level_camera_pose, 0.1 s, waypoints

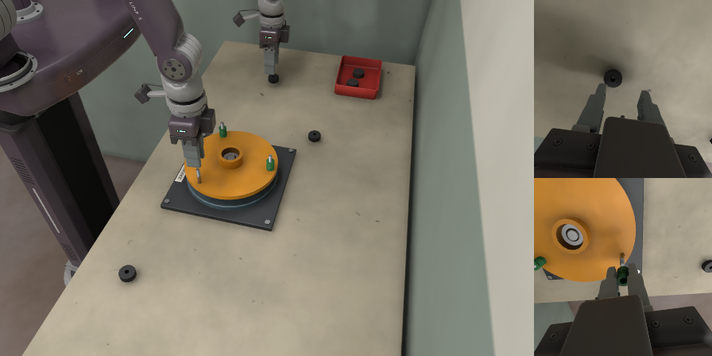R -144 603 629, -1 100 0, -14 0 -99, 17. L 12 670 1072, 0 100 -1, -19 -1 -98, 47. Base. Camera 737, 0 73 69, 100 0 0
R464651407499600500486500401017 L503667518500600499481499402047 B500500500

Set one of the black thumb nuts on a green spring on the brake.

R464653408500600500486500401000 L505670523500600500490500401047
